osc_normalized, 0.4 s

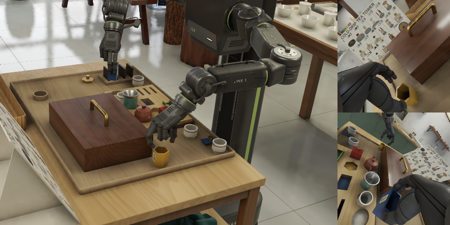R 524 66 943, 0 0 -100, 55 84 0, 45, tips 13 11 105, 20 69 105, 6 68 105, -9 35 47, -18 35 43. L 562 479 886, 0 0 -100, -100 6 0, 50, tips 12 -8 105, 20 -71 105, 5 -71 105, -8 -34 55, -18 -33 49. Base. Camera 1219 1521 1614, -48 -75 -46, -86 50 9

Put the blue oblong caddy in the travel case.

[-0.315, 0.266, -0.005, -0.007, -0.005, 0.472, 0.25, 0.000, 0.000, 0.000, 0.000, 0.000, 0.000, 0.000, 0.000, 0.000, 0.000, 0.000, 0.000, 0.000, 0.000, 0.000, 0.000, 0.000, 0.000, 0.000, 0.000, 0.000, -0.24, 0.000, 0.000, 0.000, 0.000, 0.000, 0.000, 0.000, 0.000, 0.000, 0.000, 0.000, 0.000, 0.000, 0.000, 0.000, 0.000, 0.000, 0.000]
